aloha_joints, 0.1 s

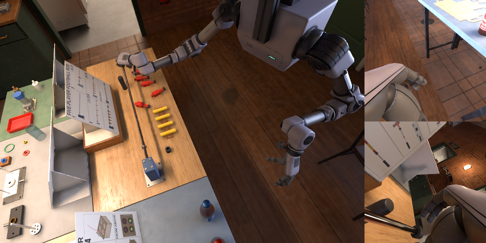R joints 15 36 74 -27 -66 46, 489 -698 1009, -13 -57 -81, 64 -67 37, 44, tips 14 17 124, 23 77 126, 5 76 126, -11 40 66, -27 38 59. L joints -36 23 135 0 -74 98, 301 345 915, 29 -42 -86, -35 -88 31, 96, tips 15 12 123, 26 -105 124, 5 -106 125, -16 -106 122, -40 -102 103. Torso joints 536. Base. Camera 762 432 1873, -27 -50 -82, -79 61 -11
[-0.623, 0.398, 2.350, -0.005, -1.294, 1.705, 1.00, 0.015, 0.012, 0.123, 0.026, -0.105, 0.124, 0.005, -0.106, 0.125, -0.016, -0.106, 0.122, -0.040, -0.102, 0.103, 0.261, 0.630, 1.285, -0.465, -1.151, 0.801, 0.46, 0.014, 0.017, 0.124, 0.023, 0.077, 0.126, 0.005, 0.076, 0.126, -0.011, 0.040, 0.066, -0.027, 0.038, 0.059, 0.536, 0.000, 0.000, 0.000]

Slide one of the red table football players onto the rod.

[-0.624, 0.401, 2.350, -0.004, -1.292, 1.707, 1.00, 0.015, 0.012, 0.123, 0.026, -0.105, 0.124, 0.005, -0.106, 0.125, -0.016, -0.106, 0.122, -0.040, -0.102, 0.103, 0.276, 0.568, 1.296, -0.553, -1.230, 0.961, 0.47, 0.015, 0.017, 0.124, 0.023, 0.077, 0.126, 0.005, 0.076, 0.126, -0.011, 0.040, 0.066, -0.027, 0.038, 0.059, 0.536, 0.000, 0.000, 0.000]
